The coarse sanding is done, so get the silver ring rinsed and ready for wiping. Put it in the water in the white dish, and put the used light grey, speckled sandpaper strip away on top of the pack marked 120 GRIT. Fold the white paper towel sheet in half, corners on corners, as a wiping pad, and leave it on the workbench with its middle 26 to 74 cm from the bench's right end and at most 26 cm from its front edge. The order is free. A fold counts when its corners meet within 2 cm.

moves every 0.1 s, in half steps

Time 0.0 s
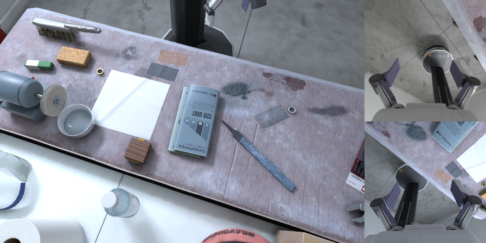C567 R524619376500600500411500454096e494519435 L648620408500600500411500454096e613539475

R500498503500500500494 L498498504
R512510495496500498500
R533526483493500495489
R557548468489498493500
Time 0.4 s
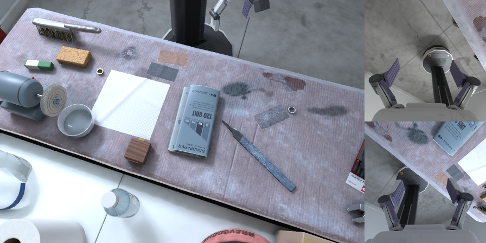C567 R528622374502600498411500454082e497521434 L648619408500600500411500454096e613539475

R573560457486498493490 L500500500
R585570452482498491500
R587570451481500490490
R585570452481500490500 L498498504
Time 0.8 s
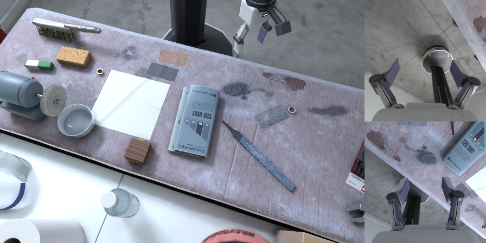C567 R544635365506599488412500453064e509531428 L648620407500600500411500454096e613539475

R584568453483498489490
R585570452481498487500
R585570449480498488491
R585570449480498488500
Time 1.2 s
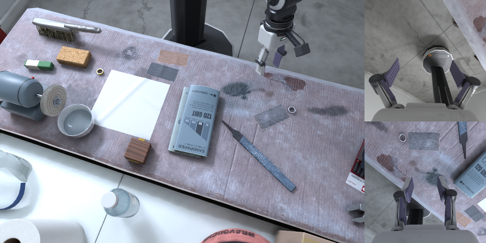C567 R559648356512597477412500452047e519546423 L648620408500600500411500454096e613539475

R585568449481498490493
R584570453483498489500
R579570454484500490497
R569570461485500492500
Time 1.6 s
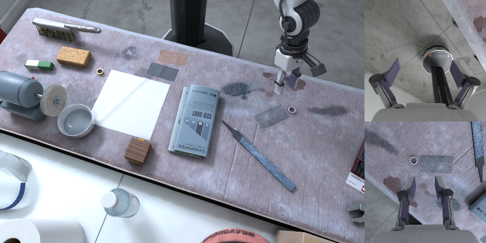C567 R575662347517593468412500452038e526564418 L648620408500600500411500454096e613539475

R561570464489500493500
R549566472
R539560478495500497500
R522540486
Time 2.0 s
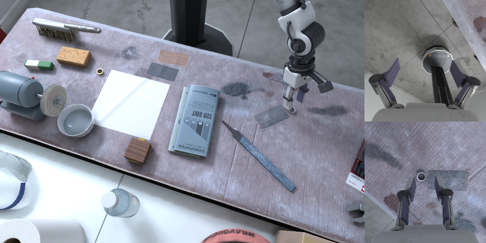C567 R585674341519592465412500452038e529585415 L648620408500600500411500454096e613539475

R509518495
hold
hold
hold
